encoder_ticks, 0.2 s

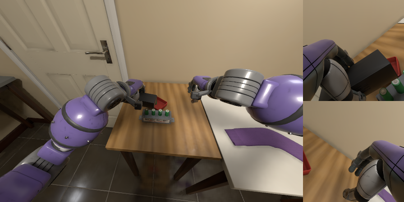R joints 95 62 -65 135 32 -83 72, 517 -196 156, 28 -2 -96, 96 -7 28, 36, tips 15 22 125, 23 72 125, 6 72 125, -10 40 66. L joints 68 25 -38 126 19 -87 35, 532 38 136, 30 -11 -95, -90 30 -32, 51, tips 15 -12 124, 20 -78 126, 4 -78 125, -13 -79 121. Torso joints 368. Camera 187 -3 451, 72 -2 -70, -3 -100 0
3133,2755,1310,3583,2416,1103,2871,36,15,22,125,23,72,125,6,72,125,-10,40,66,2823,2328,1618,3487,2268,1061,2443,51,15,-12,124,20,-78,126,4,-78,125,-13,-79,121,368

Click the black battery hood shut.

3117,2841,1336,3589,2439,1148,2865,35,15,22,125,23,72,125,6,72,125,-10,40,66,2848,2209,1522,3469,2114,948,2538,36,16,-45,116,20,-61,123,4,-68,122,-12,-75,121,368
